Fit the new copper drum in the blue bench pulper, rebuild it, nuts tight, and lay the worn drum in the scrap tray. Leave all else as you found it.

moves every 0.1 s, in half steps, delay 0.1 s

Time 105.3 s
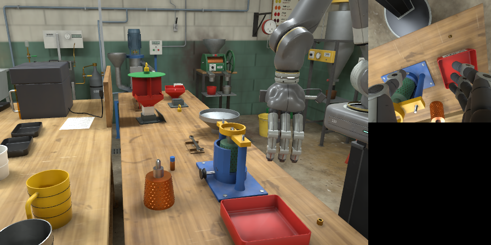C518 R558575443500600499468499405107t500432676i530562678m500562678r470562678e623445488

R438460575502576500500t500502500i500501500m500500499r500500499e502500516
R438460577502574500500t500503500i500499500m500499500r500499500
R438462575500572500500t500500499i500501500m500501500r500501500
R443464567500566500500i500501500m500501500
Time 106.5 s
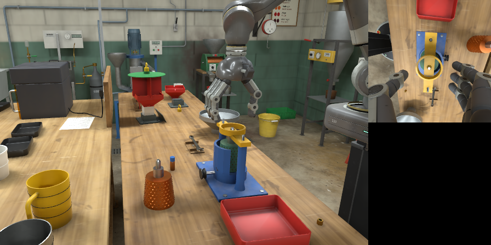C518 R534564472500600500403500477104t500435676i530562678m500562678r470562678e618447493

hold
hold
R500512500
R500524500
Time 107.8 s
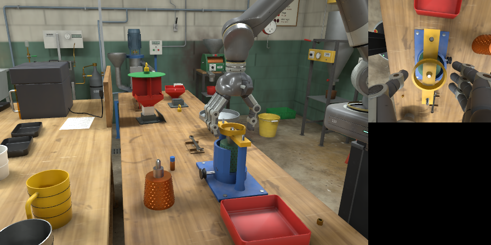C518 R534575472500600500403500477104t500435676i530562678m500562678r470562678e612449495

Ri500495500m500494500r500495500
Ri500495500m500495500r500495500
Ri500495500m500495500r500495500
Rt500502500i500495500m500495500r500495500
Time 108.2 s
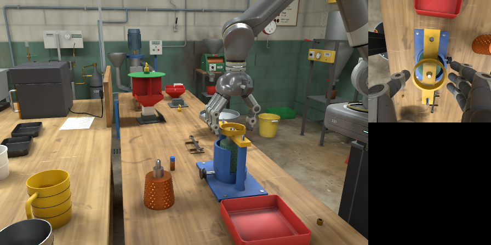C518 R534575472500600500403500477092t500440676i530557678m500556678r470557678e612449495

Rt500503500i500495500m500495500r500495500
Rt500504500i500495500m500495500r500495500
Rt500504500i500495500m500495500r500495500
Rt500505500i500495500m500499500r500495500
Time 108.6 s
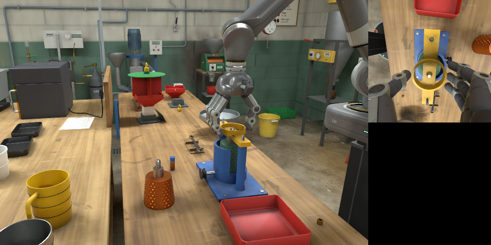C518 R534575472500600500403499477084t500443676i530550678m500551678r470550678e612449495

Rt500505500i500495500r500495500
Rt500501500i500495500r500495500
Ri500495500r500495500
Ri500495500r500495500
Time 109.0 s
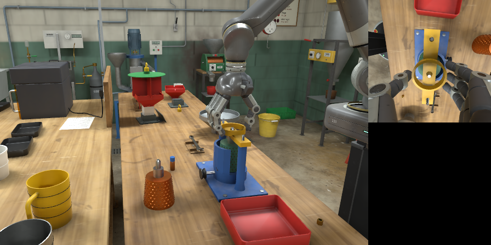C518 R534575472500600500403500477082t500446676i530545678m500551678r470545678e612449495

Ri500495500r500495500
Ri500495500r500495500
Ri500495500r500495500
Ri500501500r500495500
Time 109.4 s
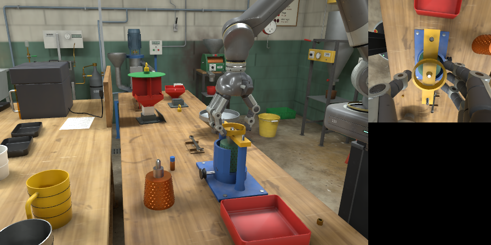C518 R534575472500600500403499477081t500446676i530540678m500550678r470538678e612449495

Rt500506500i500498500m500497500r500498500
Rt500512499i500495499m500494500r500496499
Rt500517499i500491499m500492500r500494499
Rr500493499
Rt500516498i500490498m500491499r500491498
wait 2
R500488500
R500476500
R500460498
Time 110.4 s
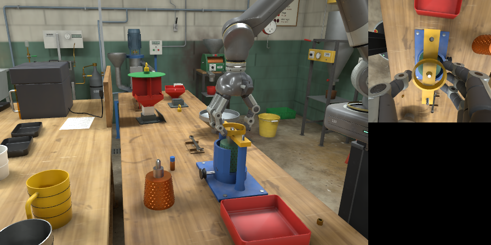C518 R534574472500600500403500477079t500448676i530539678m500549678r470538678e613449494

R500452500
R500444502
R503444506
R506462519500498500500
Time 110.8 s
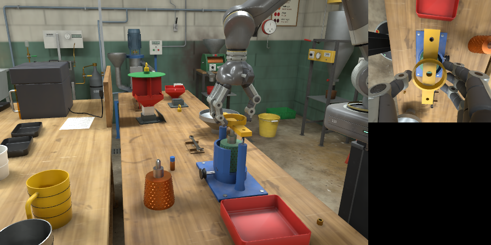C518 R534563472499600500403499477079t500448676i530539678m500549678r470538678e620446493

R512484537500496500500
R519502560500492498500
R525510578500490498500
R530516589500488500500
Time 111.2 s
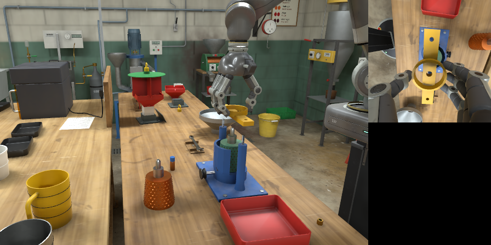C518 R537562482500600499404500473079t500448676i530539678m500549678r470538678e624445494

R531516595502488500500
R531516597502488500500
R531516597500486500500
R531518597500486500500e509500525
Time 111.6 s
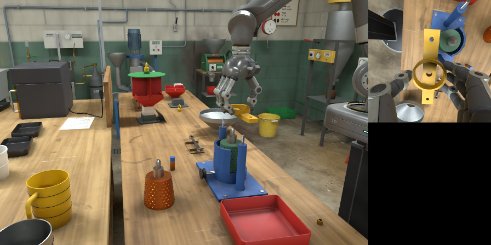C518 R543565500500600500406500465079t500448676i530539678m500549678r470538678e627444495

R531524595502488500500
R527542583502490500500
R523562566500492500500
R515580545502494500500
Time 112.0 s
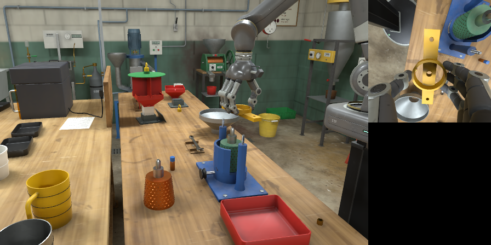C518 R550574523500600499411499455079t500448676i530539678m500549678r470538678e626446504

R509592527502496500500
R503598510
R500598500
R500592496
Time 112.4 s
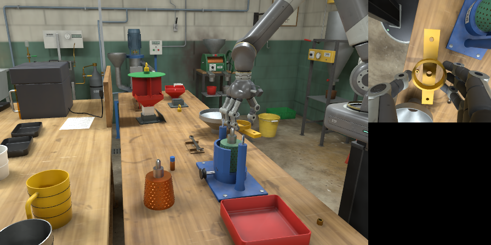C518 R552595528500600500412500453079t500447676i530539678m500549678r470538678e613453515

R500580496
R500558496
R500538496
R500522498
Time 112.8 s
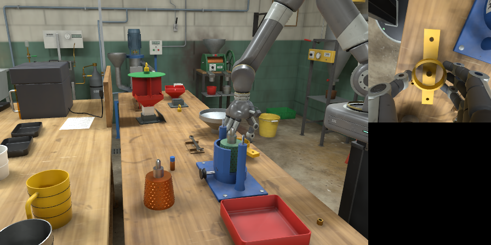C518 R552611528500600500412500453079t500447676i530539678m500549678r470538678e605459519

R500514498
R500506498
hold
hold
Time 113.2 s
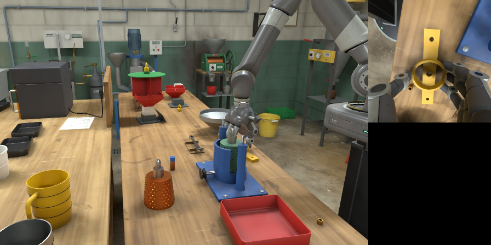C518 R552615528500600500412500453079t500447676i530539678m500549678r470538678e602461520

R500502500t500512499i500493499m500493500r500494499
Rt500504500i500498500m500498500r500498500
Rt500499500i500501500m500501500r500501500
Rt500498500i500502500m500502500r500502500
Rt500497500i500503500m500503500r500504500
Rt500496500i500504500m500504500r500504500
Rt500488500i500519500m500511500r500520500
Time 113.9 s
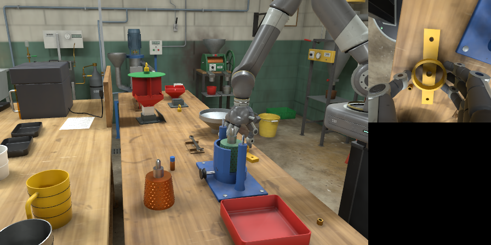C518 R552615528500600500412500453084t500444676i530542678m500552678r470541678e601461520

Ri500521500m500512500r500521500
Rt500494500m500507500
hold
Ri500502500
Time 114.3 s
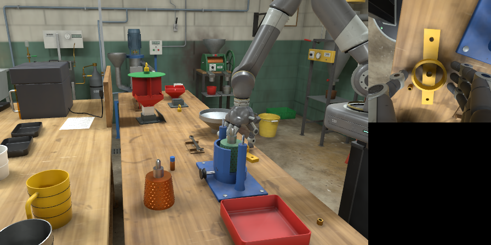C518 R552615528500600500412500453104t500435676i530562678m500562678r470561678e601461520

hold
R500498500
R500490500
R502478500
R502462500
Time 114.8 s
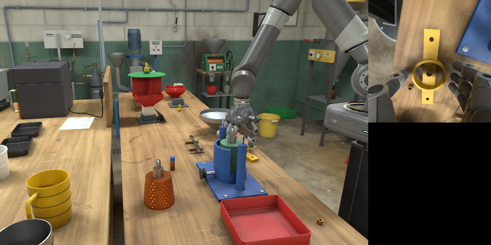C518 R552614528500600500412500453104t500435676i530563678m500562678r470562678e602460519

R500452500
R500458500
R500472500
hold
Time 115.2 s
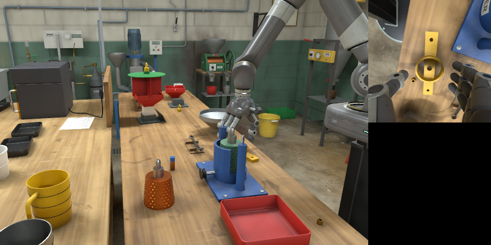C518 R552605528499600500412500453104t500435676i530563678m500562678r470562678e609455516

hold
R500500500
hold
Rr500501500
Rt500495502i500504501m500504501r500509500
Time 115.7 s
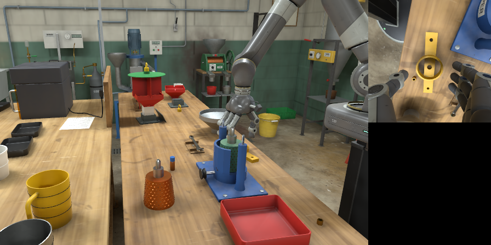C518 R552604528500600500412500453104t500435676i530563678m500562678r470562678e609455516

Rt500487503i500512502m500513502r500528497
Rt500478501i500517501m500520501r500544490
Rt500480500i500517500m500518500r500547483
Rt500483497i500512499m500511499r500534482
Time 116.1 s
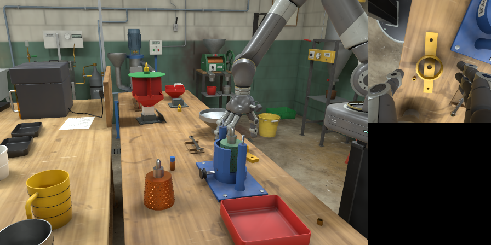C518 R552604528500600500412500453143t500416678i530580680m500582679r470606670e609455516

Rt500492498i500510498m500508498r500518488
Rt500496499m500505499r500508493
Ri500504499r500504497
R500498500t500504500i500496500m500495500
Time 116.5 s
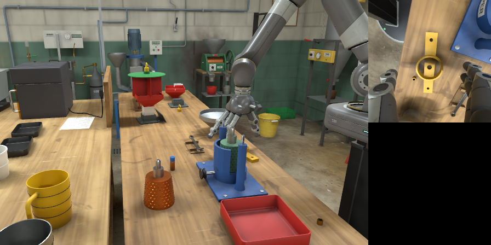C518 R552604528500600500412500453152t500407676i530590678m500590678r470624657e609455516

R500488500t500512500i500488500m500488500
R500476500i500488500m500488500
R500454500t500509499i500489499m500489499e533482490
R500432500t500508499i500489500m500489500
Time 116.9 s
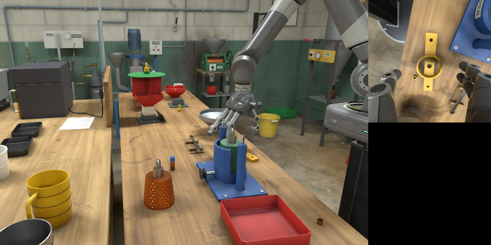C518 R552598528500600500412500453133t500420676i530576678m500576678r470625657e613453515

R500412500t500507500i500488500m500489500
R500404496t500507500i500488500m500488500
R494404487t500507500i500488500m500488500
R491410473t500508499i500488500m500488500
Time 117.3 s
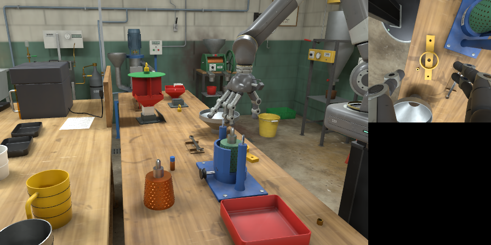C518 R551578527499600500412499453110t500428676i530561678m500561678r470625657e625446505

R483428452498500500500t500508499i500488500m500488500
R476450430496500502500t500509500i500488500m500488500
R471472417496500502500t500510500i500488500m500488500
R468486407496500504500t500511500i500488500m500488500
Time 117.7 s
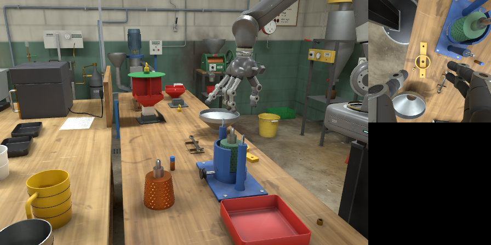C518 R548567515498600499412497453089t500436676i530549678m500549678r470625657e630444499

R467494405496500504500t500511500i500488500m500488500
R467496403496500504500t500510500i500495500m500495500
R467498403496500504500t500511500i500495500m500495500
R468496407496500504500t500512500i500496500m500496500
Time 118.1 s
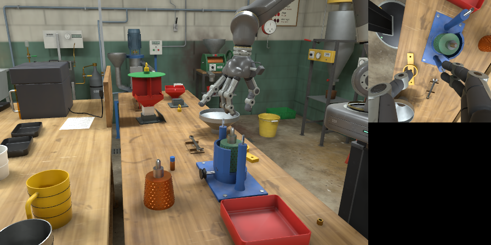C518 R539565491494600497412494453065t500449676i530537678m500537678r470625657e627444495

R473496417496500504500t500512500
R478498428t500507500i500499500m500499500
R482498450498498504500t500503499i500496499m500496499r500498502
R489498471t500503500i500499500m500499500r500499500
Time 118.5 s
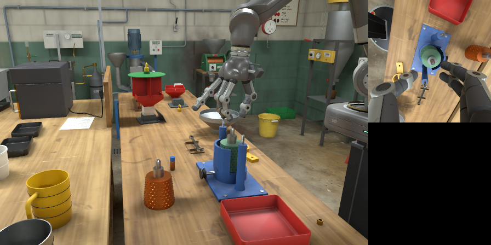C518 R534564476492600496412491453052t500459676i530534678m500534678r470625657e624445494

R496500486t500503500i500498500m500498500r500499500
Rt500508499i500495499m500495499r500496503
Rt500501500i500501500m500499500r500502499
Rt500502500m500502500
